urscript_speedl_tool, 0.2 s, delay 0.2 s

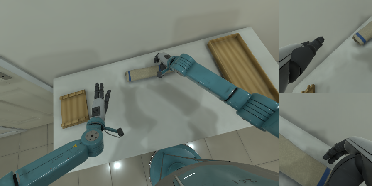R 34 654 387, -25 97 0, -21 -6 98, 78, tips 15 0 125, 21 92 126, 5 93 126. L -222 604 174, -8 94 33, 21 34 -92, 28, tips 55 -104 75, 27 -144 97, 4 -151 106. Base. Camera 1542, -10 93 36, 99 10 0

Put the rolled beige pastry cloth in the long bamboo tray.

speedl(in_tool([-0.001, -0.001, 0.002, 0.00, 0.00, 0.00]), a=5) # right
rq_move(66) # right
set_thumb([0.000, 0.014, 0.000]) # right
set_index([0.000, -0.014, 0.000]) # right
set_middle([0.000, -0.005, -0.002]) # right
speedl(in_tool([0.000, 0.000, 0.000, 0.00, 0.00, 0.00]), a=5) # left
rq_move(179) # left
set_thumb([0.000, 0.000, 0.000]) # left
set_index([0.000, 0.000, 0.000]) # left
set_middle([0.000, 0.000, 0.000]) # left
set_base([0.000, 0.000, 0.00])
